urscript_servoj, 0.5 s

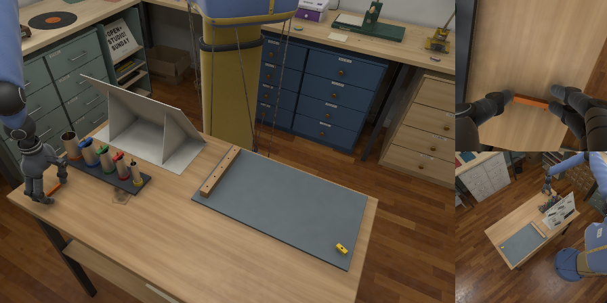R joints 78 83 -114 85 -53 1 126, 520 -816 22, 1 0 -100, 85 -53 0, 60, tips 0 -42 177, 15 40 178, -15 41 178. Torso joints 930. Base. Camera 1317 -474 853, -68 22 -70, 28 96 3
servoj([1.3607, 1.4416, -1.9976, 1.4919, -0.9270, 0.0140, 2.1938])
rq_move(154)
set_thumb([0.000, -0.042, 0.177])
set_index([0.015, 0.040, 0.178])
set_middle([-0.015, 0.041, 0.178])
set_torso([0.930])
set_base([0.000, 0.000, 0.0000])

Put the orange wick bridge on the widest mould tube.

servoj([1.3673, 1.4746, -1.9797, 1.5055, -0.9192, 0.0426, 2.1723])
rq_move(217)
set_thumb([0.000, -0.019, 0.170])
set_index([0.015, 0.022, 0.174])
set_middle([-0.015, 0.023, 0.174])
set_base([0.000, 0.000, -0.0001])
